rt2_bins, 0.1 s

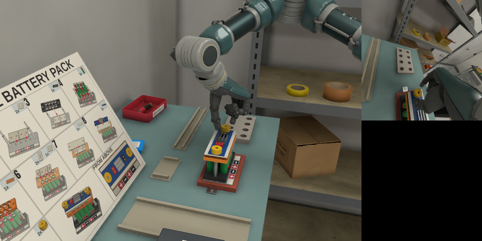R 456 -148 112, 0 -1 -100, -57 -82 1, 19, tips 15 23 125, 15 71 125, 6 43 74, -10 41 66, -21 40 59. Base. Camera 289 666 517, 30 -85 -44, -94 -33 0

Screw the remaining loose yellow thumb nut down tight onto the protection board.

0 129 128 127 128 128 128 226 128 129 128 128 128 128 128 128 128 128 128 128 128 128 128 128 128 128
